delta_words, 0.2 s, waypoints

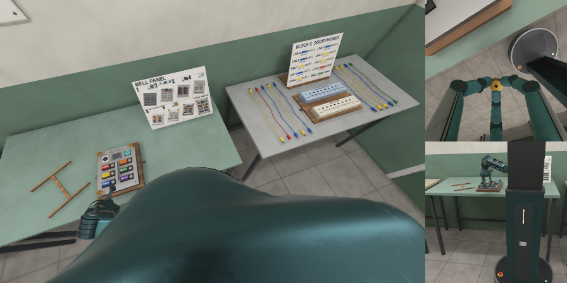R -417 762 39, 1 100 -1, 80 -1 -60, 17, tips 0 -17 151, 15 8 151, -14 8 151. Base. Head -17 62. Camera 1707, 0 88 47, 100 0 0

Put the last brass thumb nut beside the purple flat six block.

R right 5 down 1 away 61 tipaway 1 cw 2 open 2t502522488i460480463m537492475 B500500500 E500500
